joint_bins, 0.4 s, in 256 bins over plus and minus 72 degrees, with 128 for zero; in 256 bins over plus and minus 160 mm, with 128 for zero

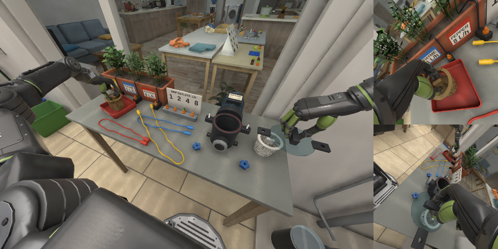R joints 96 51 -75 97 120 -81 -41, 442 -160 195, 0 -1 -100, 0 100 -1, 13, tips 15 31 124, 23 59 126, 6 59 125, -10 43 56, -22 42 51. L joints 114 78 -121 52 118 -55 -34, 476 665 84, 0 0 -100, -100 0 0, 24, tips 15 -28 125, 24 -66 126, 7 -67 125, -10 -42 64, -21 -39 58. Torso joints 312. Base. Head 24 46. Camera 95 35 481, 63 28 -72, 41 -91 0

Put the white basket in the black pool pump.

128 128 128 128 128 128 128 0 128 128 128 128 128 128 128 128 128 128 128 128 128 128 128 144 131 134 142 107 114 147 63 128 128 128 128 128 128 128 128 128 128 129 128 128 128 128 128 128 128 128 128 128
